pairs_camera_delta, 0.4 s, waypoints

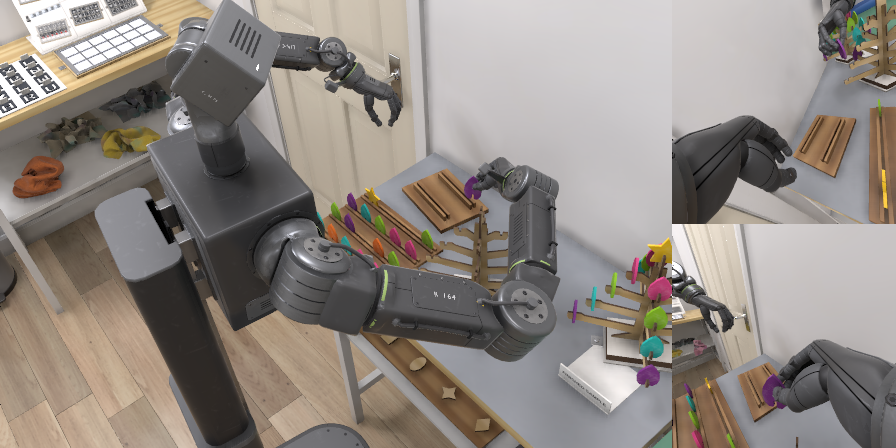R 285 -81 1401, -50 32 80, 43 -71 55, 0, tips 12 34 103, 17 47 105, 3 46 104, -10 61 102, -23 63 92. L 112 -239 1626, 21 82 53, -97 10 24, 14, tips 10 -28 104, 18 -55 105, 3 -54 105, -10 -61 102, -23 -63 92. Base. Camera 1139, -13 -72 -69

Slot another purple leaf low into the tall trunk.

R: position x=+34 y=+59 z=+28 rotation rx=-0.3 ry=-3.3 rz=-3.5 grip=+1 thumb thumb_x=+0 thumb_y=+8 thumb_z=-3 index index_x=-1 index_y=-3 index_z=-1 middle middle_x=+0 middle_y=-3 middle_z=-2 little little_x=+0 little_y=+0 little_z=+0 | L: position x=+0 y=+0 z=+0 thumb thumb_x=+0 thumb_y=+0 thumb_z=+0 ring ring_x=+0 ring_y=-1 ring_z=+0 little little_x=+0 little_y=+0 little_z=+0 | base forward=+0 left=+0 turn_left=+0.0
